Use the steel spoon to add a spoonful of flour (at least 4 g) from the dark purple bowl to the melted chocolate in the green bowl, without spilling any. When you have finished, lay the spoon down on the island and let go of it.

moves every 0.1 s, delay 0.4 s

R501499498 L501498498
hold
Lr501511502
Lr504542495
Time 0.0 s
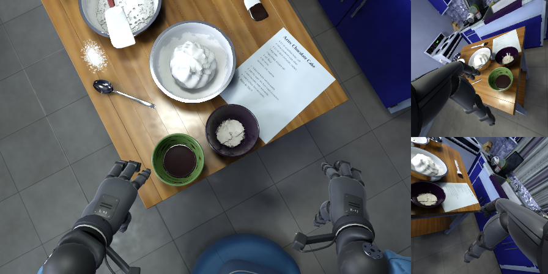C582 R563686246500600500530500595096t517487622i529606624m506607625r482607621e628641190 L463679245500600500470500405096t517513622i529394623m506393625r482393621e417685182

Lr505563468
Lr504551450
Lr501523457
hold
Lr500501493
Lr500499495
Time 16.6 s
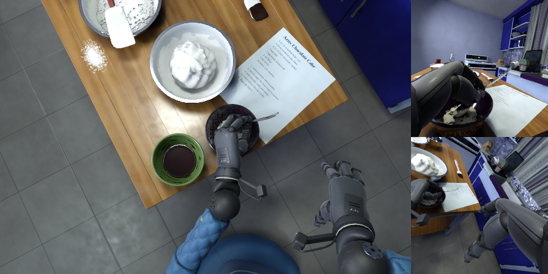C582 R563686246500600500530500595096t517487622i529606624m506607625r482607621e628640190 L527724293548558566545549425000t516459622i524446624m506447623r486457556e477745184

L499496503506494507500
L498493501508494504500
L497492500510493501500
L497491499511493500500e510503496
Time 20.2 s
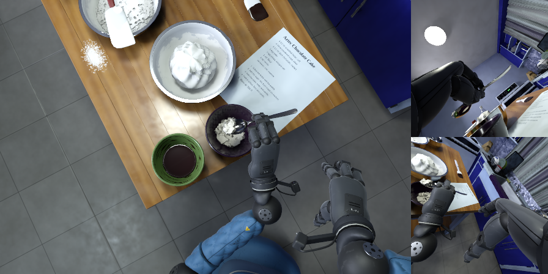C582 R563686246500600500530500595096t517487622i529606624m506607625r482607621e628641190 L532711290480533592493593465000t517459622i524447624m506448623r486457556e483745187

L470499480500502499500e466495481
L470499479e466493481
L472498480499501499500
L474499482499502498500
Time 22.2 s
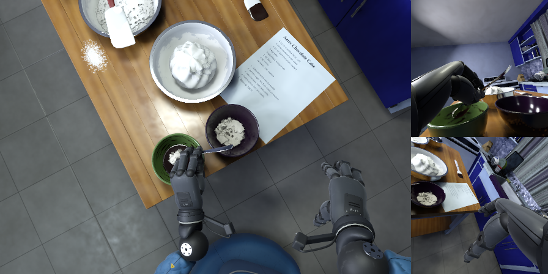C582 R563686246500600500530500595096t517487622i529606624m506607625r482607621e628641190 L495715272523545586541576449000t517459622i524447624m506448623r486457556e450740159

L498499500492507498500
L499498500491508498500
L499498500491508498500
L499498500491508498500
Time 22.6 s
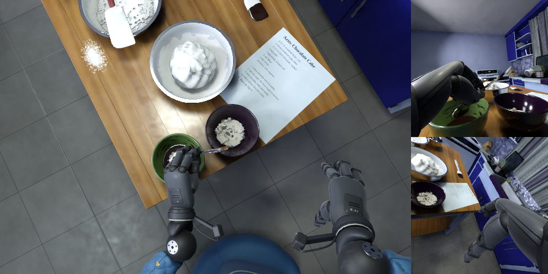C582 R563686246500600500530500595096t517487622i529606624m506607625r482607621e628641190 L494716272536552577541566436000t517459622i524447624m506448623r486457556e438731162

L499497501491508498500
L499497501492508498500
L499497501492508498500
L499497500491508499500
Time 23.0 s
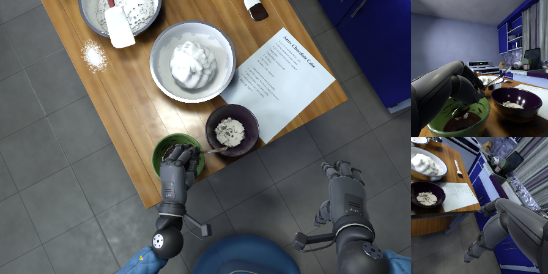C582 R563686246500600500530500595096t517487622i529606624m506607625r482607621e628641190 L494717272547561564534555424000t517459622i524447624m506448623r486457556e428719166

L498497501491508499500e484457513
L499497501491509498500
L499497501490509498500
L499496501489509499500
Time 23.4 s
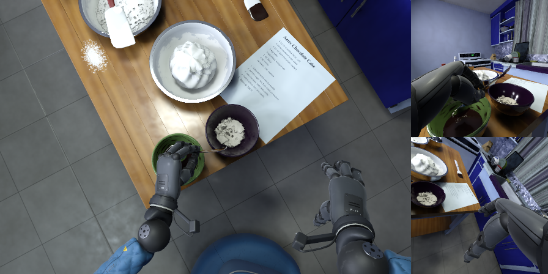C582 R563686246500600500530500595096t517487622i529606624m506607625r482607621e628641190 L493716272556567550525543413000t517459622i524447624m506448623r486457556e420703171

L500496502489509499500
L501496502489509499500
L501496502489509498500
L501497502489509498500
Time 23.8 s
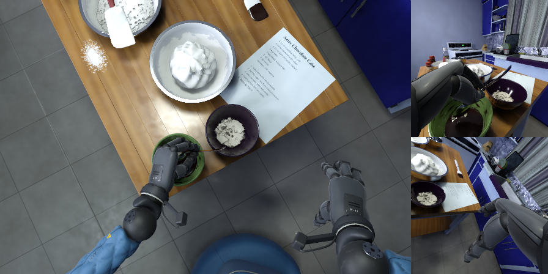C582 R563686246500600500530500595096t517487622i529606624m506607625r482607621e628641190 L493716273563572531514529405000t517459622i524447624m506448623r486457556e415685176

L500497501490509499500
L501497500493507499500
L501497499495505499500
L501497498
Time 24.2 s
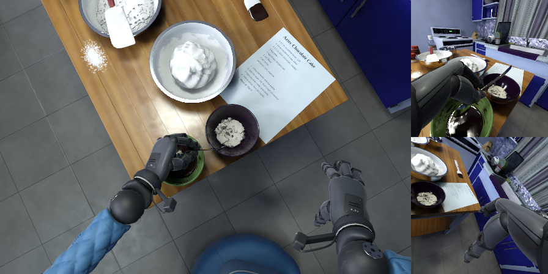C582 R563686246500600500530500595096t517487622i529606624m506607625r482607621e628641190 L493715274567574510501512401000t517459622i524447624m506448623r486457556e416675182

hold
hold
hold
hold
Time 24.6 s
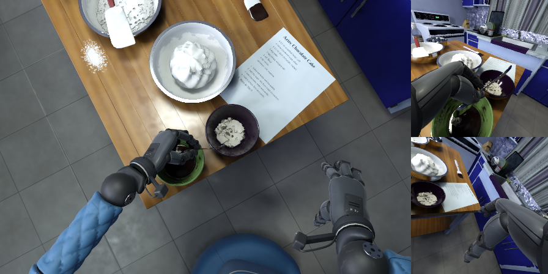C582 R563686246500600500530500595096t517487622i529606624m506607625r482607621e628641190 L493715274568573496491502400000t517459622i524447624m506447623r486457556e418672186

hold
L502498498
hold
hold
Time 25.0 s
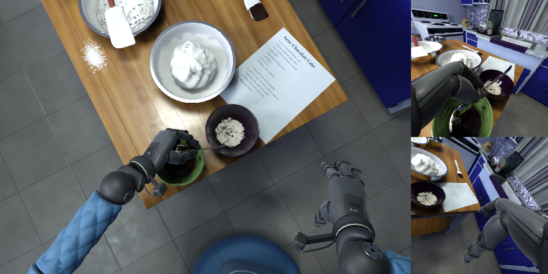C582 R563686246500600500530500595096t517487622i529606624m506607625r482607621e628641190 L493715274568573495491502400000t517459622i524447624m506447623r486457556e418672186

L500487497503497499500
L499476497506493497500t502479490i499516492
L498471497509491496500
L499471497510490496500
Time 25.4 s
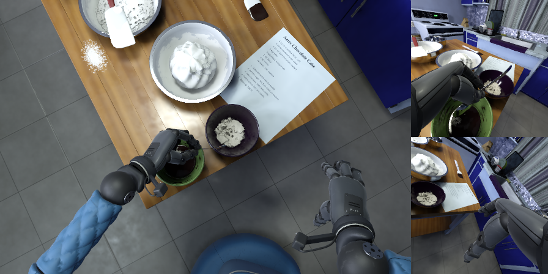C582 R563686246500600500530500595096t517487622i529606624m506607625r482607621e628641190 L493715274568573496491502400000t517459622i524447624m506447623r486457556e418672186

L501475497510489496500
L503481497511488496500t505479490i499508497
L505487498511488495500
L505492498509490496500
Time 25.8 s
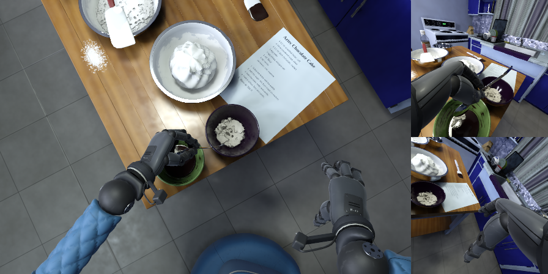C582 R563686246500600500530500595096t517487622i529606624m506607625r482607621e628641190 L493705274571570510502512401000t516457621i524450622m506449623r486457556e415679179

L503496498505495498500t505479490i499510495m500509495
L501498499i499511495m500510495
hold
Lt506478490
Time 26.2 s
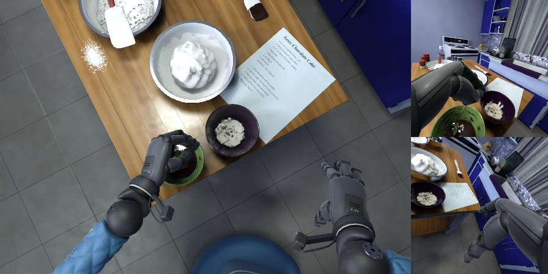C582 R563686246500600500530500595096t517487622i529606624m506607625r482607621e628641190 L494698274572561533521527406000t515455621i524450623m506449623r486457556e415686175

hold
Lt506478489i499512495
Lm500511494
hold
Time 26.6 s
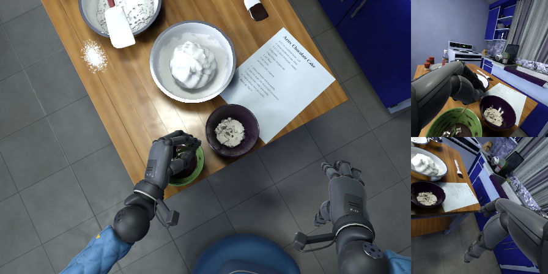C582 R563686246500600500530500595096t517487622i529606624m506607625r482607621e628641190 L494698275572559537523529407000t515455621i524450623m506449623r486457556e415687175

hold
hold
L500501498502501500500
L499504497504503501500
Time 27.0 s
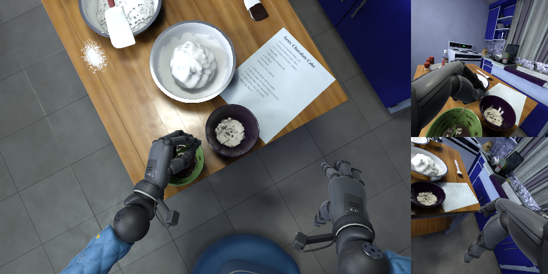C582 R563686246500600500530500595096t517487622i529606624m506607625r482607621e628641190 L494698275572560537523529407000t515454621i524450624m506449623r486457556e415687175

L499505496505504501500
L500505495505504501500
L501505493505505501500
L503505490506506502500
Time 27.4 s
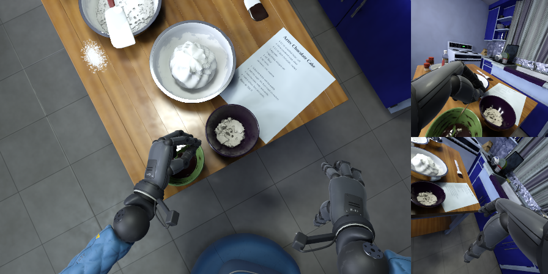C582 R563686246500600500530500595096t517487622i529606624m506607625r482607621e628641190 L494699274572559537522531407000t515454621i524450624m506449623r486457556e415688174

L505505488507506502500t505484493i499509496m500508496
L506505486507506501500t504491497i500505498m500505498
L507506484507506501500t503493497m500504498
L507506483508507502500
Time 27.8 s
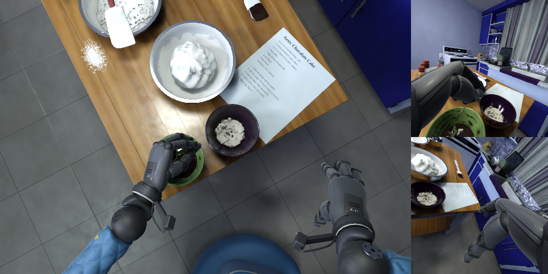C582 R563686246500600500530500595096t517487622i529606624m506607625r482607621e628641190 L494702272574557536515538409000t515454621i524450624m506449623r486457556e415690171

L508507482508507502500t503491497m500505498
L508509481507507501500t504490497
L508510480507507502500t504489496
L508511481508507502500i499506497m500506497
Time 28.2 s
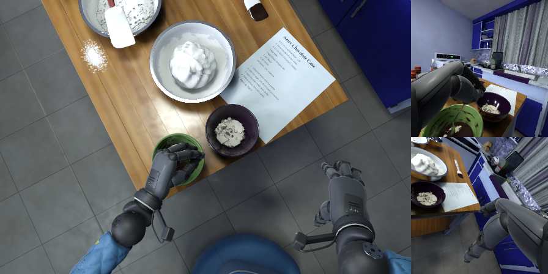C582 R563686246500600500530500595096t517487622i529606624m506607625r482607621e628641190 L497705266576555535505549413000t515456622i524450624m506448623r486457556e415693166

L507511482508507501500t504487495i499507497
L506511482507507501500t504484493i499509496m500508495
L506511484507507502500t505481492i499510496m500509495
L505511485507506502500t505479490i499512495m500510494
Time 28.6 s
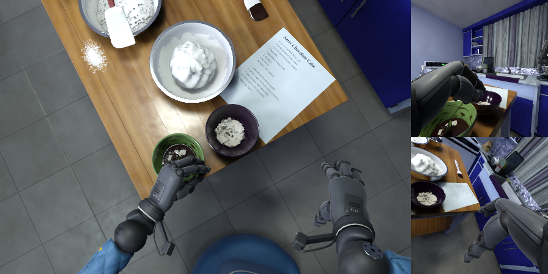C582 R563686246500600500530500595096t517487622i529606624m506607625r482607621e628641190 L500709258578553534495558419000t515456622i524449624m506449624r486457556e415695162

L504510487507506502500t506477488i499513494m500511493
L503509489506506501500t506477488
L502507492506505501500m500512494
L502506493505505501500
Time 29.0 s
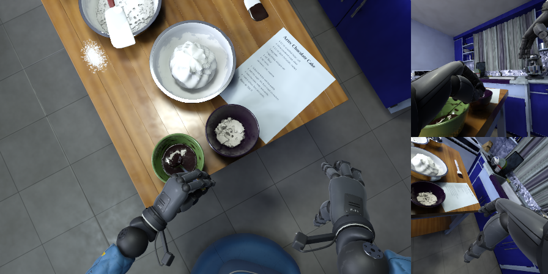C582 R563686246500600500530500595096t517487622i529606624m506607625r482607621e628641190 L503715251580551531486567427000t515455622i524449624m506449623r486457556e415695159

L502504494504505501500i499513494
L501502496504503501500m500512493
L500499498502502501500
hold
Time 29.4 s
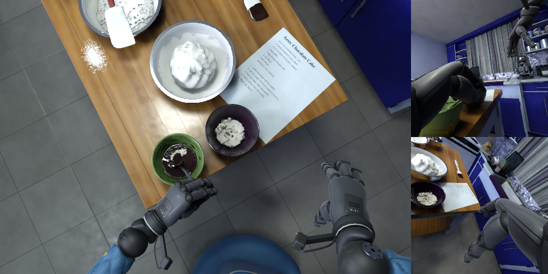C582 R563686246500600500530500595096t517487622i529606624m506607625r482607621e628641190 L503719247582549530479574436000t515454621i524450624m506449624r486457556e415695160

hold
L501499498
Lt505483493i499510496m500509495r500499499
Lt503492496i500505498m500504498r500499498
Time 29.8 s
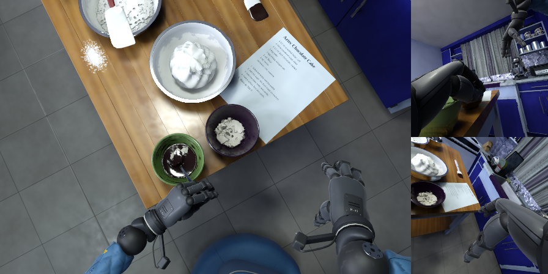C582 R563686246500600500530500595096t517487622i529606624m506607625r482607621e628641190 L504721246582549528475576440000t515454621i524450624m506449624r486457556e415694161

Lt502500499i500501500m500501500r500499498
Lt501503500i500499501m500499501r500501500
Lm500499501r500501503
Lm500499500r500501504
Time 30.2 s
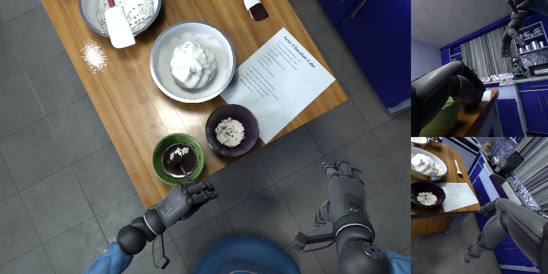C582 R563686246500600500530500595096t517487622i529606624m506607625r482607621e628641190 L504721246582549528475576440000t515455622i524449624m506449624r486456555e415694161

Li500501499r500501504
Lr500501503
Lr500501502
Lr500501502
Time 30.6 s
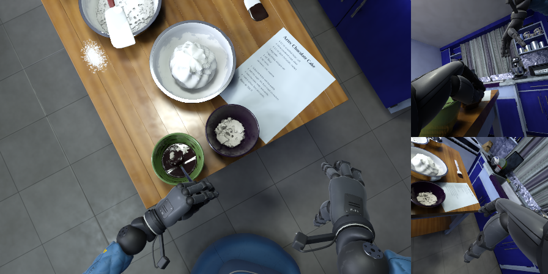C582 R563686246500600500530500595096t517487622i529606624m506607625r482607621e628641190 L504721246582549528475576440000t516458622i524447626m506448625r486457556e415694161

hold
Lt500499500m500501500r500500501
hold
Li500502500
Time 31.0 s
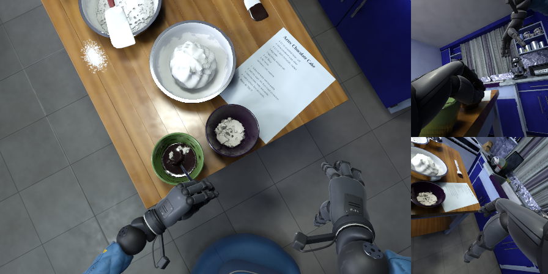C582 R563686246500600500530500595096t517487622i529606624m506607625r482607621e628641190 L504721246582549528475576440000t516458622i524447625m506447624r487459560e415694161

hold
Lt501499500
Li500502499
hold
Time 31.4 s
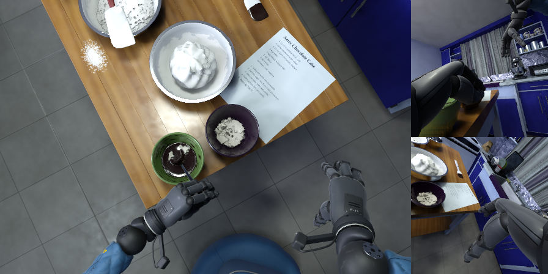C582 R563686246500600500530500595096t517487622i529606624m506607625r482607621e628641190 L504721246582549528475576440000t515458622i524447625m506448625r487459561e415694161

Lm500501499
Lm500502499
hold
hold
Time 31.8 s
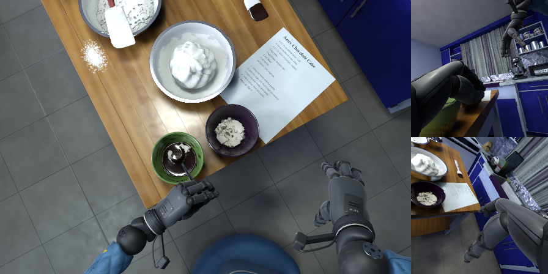C582 R563686246500600500530500595096t517487622i529606624m506607625r482607621e628641190 L504721246582549528475576440000t516458622i524448625m506448625r487459561e415694161

hold
hold
hold
Lt501498500
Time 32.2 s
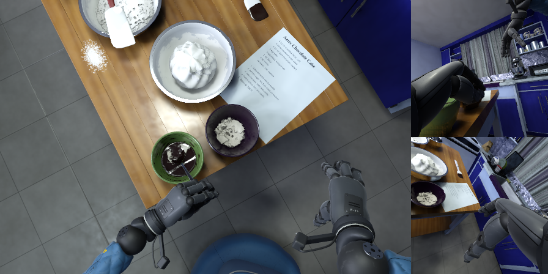C582 R563686246500600500530500595096t517487622i529606624m506607625r482607621e628641190 L504721246582549528475576440000t516458622i524448625m506448624r487459561e415694161

hold
Li500502499
hold
hold
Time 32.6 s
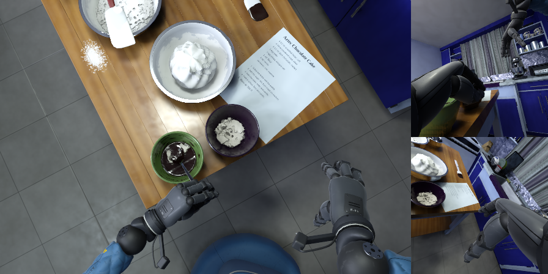C582 R563686246500600500530500595096t517487622i529606624m506607625r482607621e628641190 L504721246582549528475576440000t516458622i524448625m506449624r487459561e415694161

hold
hold
hold
hold
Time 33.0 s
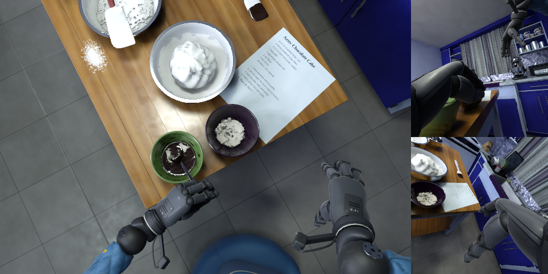C582 R563686246500600500530500595096t517487622i529606624m506607625r482607621e628641190 L504721246582549528475576440000t516458623i524447625m506448624r487459561e415694161

hold
hold
hold
hold
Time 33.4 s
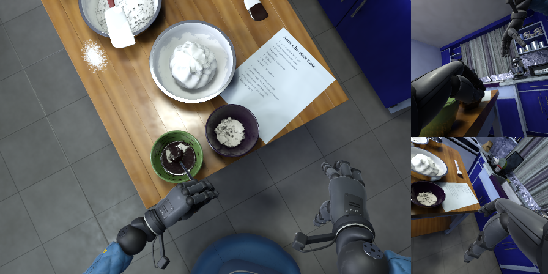C582 R563686246500600500530500595096t517487622i529606624m506607625r482607621e628641190 L504721246582549528475576440000t516458623i524447625m506448624r487459561e415694161

hold
hold
hold
hold
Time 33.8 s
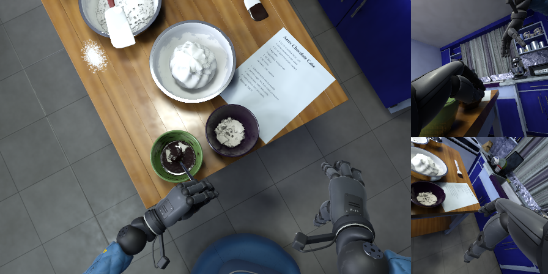C582 R563686246500600500530500595096t517487622i529606624m506607625r482607621e628641190 L504721246582549528475576440000t516458623i524447625m506448624r487459561e415694161

hold
hold
hold
hold
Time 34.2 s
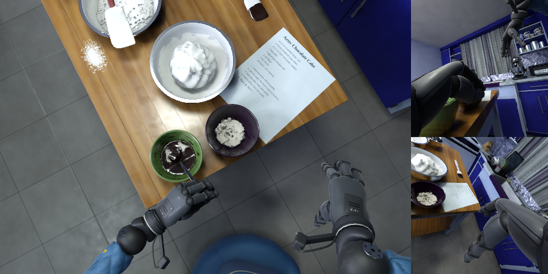C582 R563686246500600500530500595096t517487622i529606624m506607625r482607621e628641190 L504721246582549528475576440000t516458623i524447625m506448624r487459561e415694161

hold
hold
hold
hold
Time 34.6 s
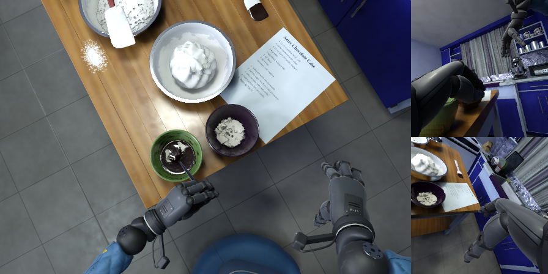C582 R563686246500600500530500595096t517487622i529606624m506607625r482607621e628641190 L504721246582549528475576440000t516458623i524447625m506448624r487459561e415694161

hold
hold
hold
hold
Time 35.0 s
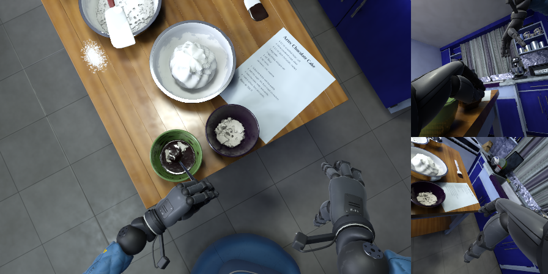C582 R563686246500600500530500595096t517487622i529606624m506607625r482607621e628641190 L504721246582549528475576440000t516458623i524447625m506448624r487459561e415694161

hold
hold
hold
hold
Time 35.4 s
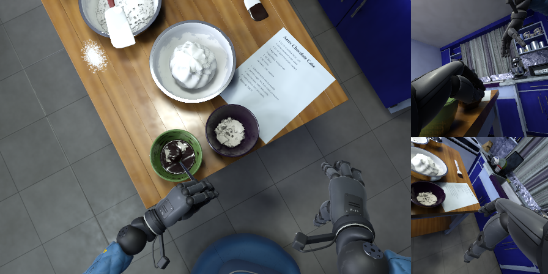C582 R563686246500600500530500595096t517487622i529606624m506607625r482607621e628641190 L504721246582549528475576440000t516458623i524447625m506448624r487459561e415694161

hold
hold
hold
hold
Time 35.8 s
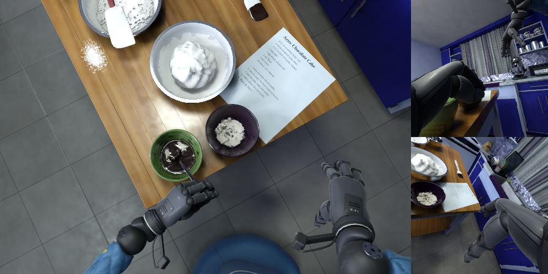C582 R563686246500600500530500595096t517487622i529606624m506607625r482607621e628641190 L504721246582549528475576440000t516458623i524447625m506448624r487459561e415694161

L500498499501500500500
L500497500t500502500i500499500m500498500r500500501
L501497501502499498500t500509501i501492501m500491501r500501503
L501497501503498497500t500516501i501486501m500486501r500501505
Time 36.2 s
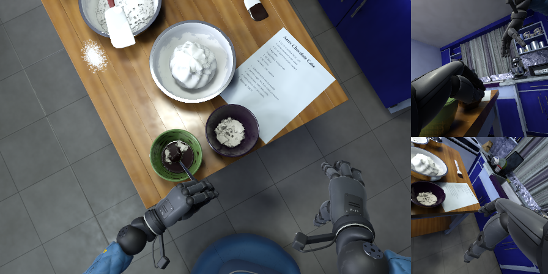C582 R563686246500600500530500595096t517487622i529606624m506607625r482607621e628641190 L504721246582549528475576440000t516458623i524447625m506448624r487459561e415694161

L499498501504498497500t500514500i501487500m500487500
L497498501504499497500t501509500i501492499r500500503
L496498502504499497500
L494498502504498497500m500498500
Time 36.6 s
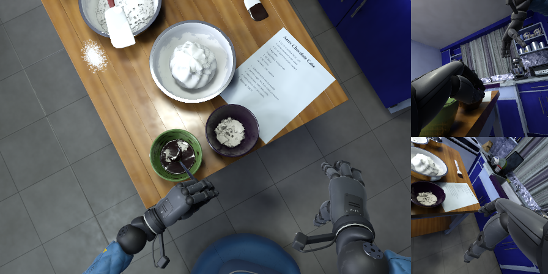C582 R563686246500600500530500595096t517487622i529606624m506607625r482607621e628641190 L504720247583547530477578441003t516463623i524443625m506443625r487459563e416697160

L490497503505498496500m500499500
L488497503505498496500
L488498503504498497500
L489499502503499498500
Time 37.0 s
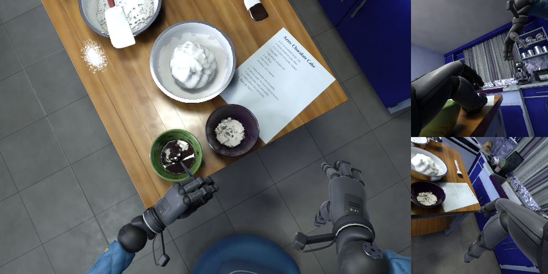C582 R563686246500600500530500595096t517487622i529606624m506607625r482607621e628641190 L502720249584541534482582445025t517474623i525432625m506433625r487460567e417701159

L492498501502499498500
L496498501
L499498500501500500500
L500499499501500500500
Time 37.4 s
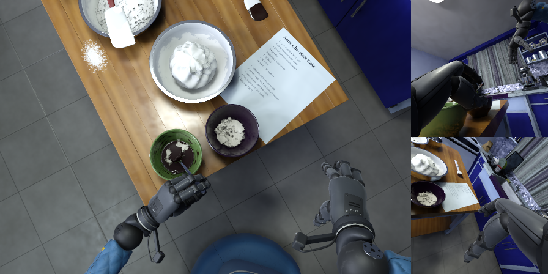C582 R563686246500600500530500595096t517487622i529606624m506607625r482607621e628641190 L497719251585534539488586450026t517475623i525432625m506432625r487460567e418704158

hold
hold
L501497499t500497500i500503500m500503500
Lt500495500i500505500m500505500
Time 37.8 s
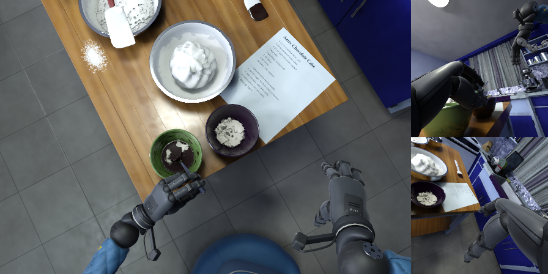C582 R563686246500600500530500595096t517487622i529606624m506607625r482607621e628641190 L495719251586532540490587452026t517475623i525432625m506432625r487460567e418704158

L501497499t500495500m500505500
Lt500496500i500505500m500505500
Lt500496500i500505500m500505500
Lt500496500i500505500m500505500
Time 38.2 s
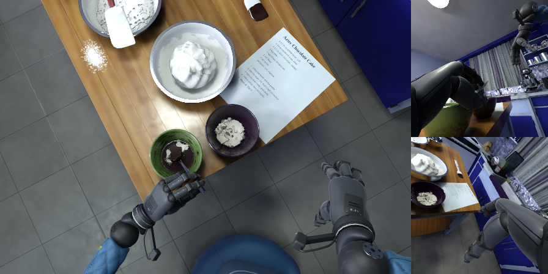C582 R563686246500600500530500595096t517487622i529606624m506607625r482607621e628641190 L495719252586532541490587452023t517473623i525434625m506433625r487460567e418704158

Lt500496500i500505500m500505500
Lt500496500i499505500m500505500
Lt500496500i500500499m500505500
Lt500496500i500499500m500505500
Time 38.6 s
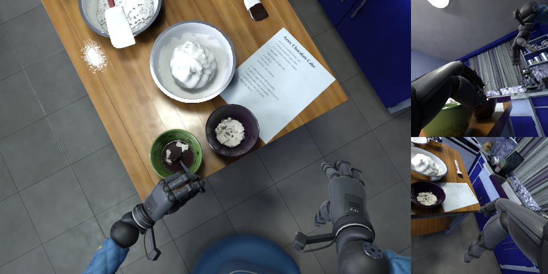C582 R563686246500600500530500595096t517487622i529606624m506607625r482607621e628641190 L495719252586532541490587452011t517468624i525440625m506440625r487460567e418704158

Lt500495500i500498500
Lt500497500m500501499
Lt500495498i500503499m500504498r500500499
Lt501490496i500506498m500507496r500500497
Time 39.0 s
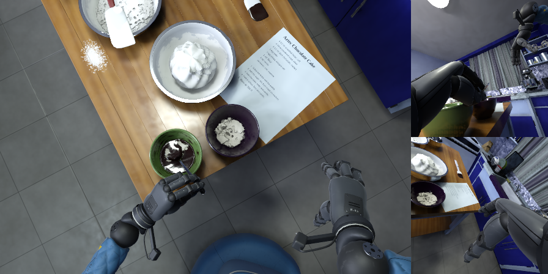C582 R563686246500600500530500595096t517487622i529606624m506607625r482607621e628641190 L495719252586532541490587452002t517463624i524443624m506446625r487460567e418704158

Lt502486494i499508497m500510495
Lr500500497
Lr500500497
Lr500500497
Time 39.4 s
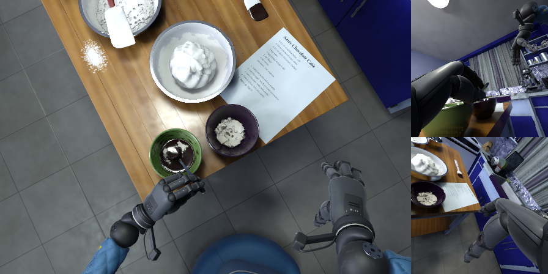C582 R563686246500600500530500595096t517487622i529606624m506607625r482607621e628641190 L495719252586532541490587452000t517461623i524443624m506446625r487460566e418704158

Lr500500497
Lr500500497
hold
Lr500499498
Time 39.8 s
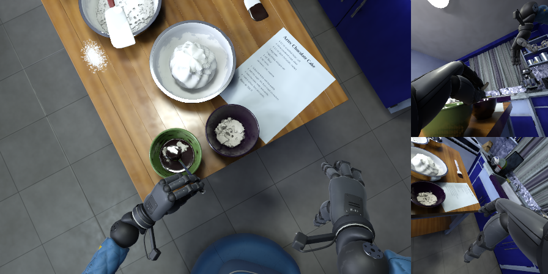C582 R563686246500600500530500595096t517487622i529606624m506607625r482607621e628641190 L495719252586532541490587452000t517460623i524444624m506447625r487460562e418704158

hold
hold
Lm500510495r500499499
hold
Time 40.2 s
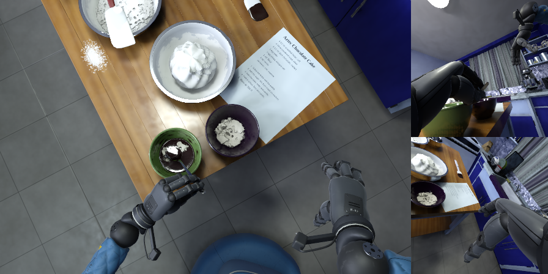C582 R563686246500600500530500595096t517487622i529606624m506607625r482607621e628641190 L495719252586532541490587452000t517459623i524444624m506447625r487460559e418704158

hold
hold
hold
hold
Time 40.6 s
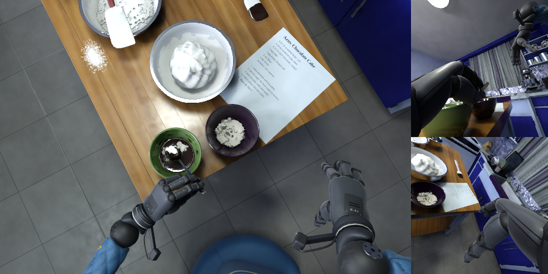C582 R563686246500600500530500595096t517487622i529606624m506607625r482607621e628641190 L495719252586532541490587452000t517460623i524444624m506447625r487458558e418704158

hold
hold
hold
hold
